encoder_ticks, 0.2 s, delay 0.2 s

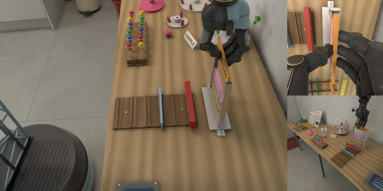R joints -6 59 -9 66 15 51 -13, 936 36 243, 9 7 -99, 99 9 9, 1, tips 0 -13 175, 30 11 177, 0 11 178, -30 11 178. Torso joints 689. Camera 822 -573 762, -14 64 -75, 99 10 -10
1984,2724,1949,2800,2216,2623,1901,1,0,-13,175,30,11,177,0,11,178,-30,11,178,689

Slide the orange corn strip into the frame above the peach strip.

1960,2754,1930,2801,2198,2589,1923,0,0,26,150,30,-10,167,0,-11,166,-30,-10,166,689
